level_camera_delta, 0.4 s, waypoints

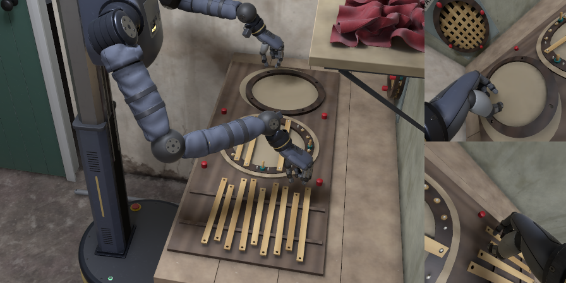R 255 1222 1303, -3 99 -13, 98 0 -21, 12, tips 15 28 125, 15 66 126, 6 43 74, -10 40 66, -21 39 59. L 216 1160 1876, 0 100 0, -98 0 21, 12, tips 15 -28 124, 15 -66 126, 6 -44 74, -10 -40 66, -21 -39 60. Base. Camera 1285, 0 63 77, 100 1 0

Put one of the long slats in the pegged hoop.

R510505373500500500499t500499500i500499500m500499500r500499500l499500500 L500500500500500500501t500500500i500500500m500500500r500500499l501500499 B500500500
